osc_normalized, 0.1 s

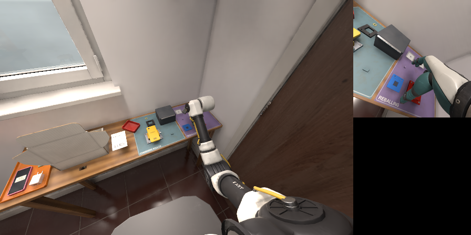R 587 -289 97, 3 -2 -100, 100 9 3, 96, tips 15 -12 123, 24 105 124, 6 106 125, -10 40 66, -21 39 60. Base. Camera 103 -30 647, 66 -23 -71, -32 -95 2

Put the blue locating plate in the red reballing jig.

[0.001, 0.008, 0.003, 0.005, 0.004, 0.000, -1.00, 0.000, 0.000, 0.000, 0.000, 0.000, 0.000, 0.000, 0.000, 0.000, 0.000, 0.000, 0.000, 0.000, 0.000, 0.000, 0.000, 0.000, 0.000]
